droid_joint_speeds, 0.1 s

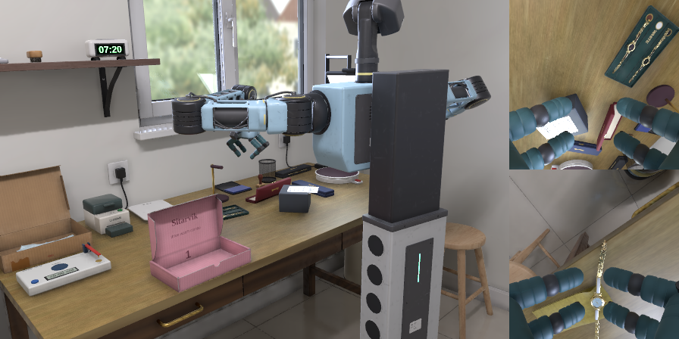R joints 43 97 -77 105 -94 57 123, 326 -498 43, 0 0 -100, 40 92 0, 16, tips 19 -16 109, 19 16 109, -19 16 109, -19 -16 109. L joints 92 63 -86 126 -91 82 92, 424 179 241, 17 -14 -97, 86 50 8, 36, tips 19 26 111, 19 -26 111, -19 -26 111, -19 26 111. Torso joints 687. Base. Camera -914 927 584, 84 -48 -25, -51 -86 -3

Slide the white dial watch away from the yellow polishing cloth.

[-0.01, 0.01, 0.00, 0.00, 0.01, -0.01, -0.01, 0.86, 0.000, 0.000, 0.000, 0.000, 0.000, 0.000, 0.000, 0.000, 0.000, 0.000, 0.000, 0.000, 0.00, 0.00, 0.00, 0.00, 0.00, 0.00, 0.00, 0.67, 0.000, 0.000, 0.000, 0.000, 0.000, 0.000, 0.000, 0.000, 0.000, 0.000, 0.000, 0.000, 0.000, 0.000, 0.000, 0.00]
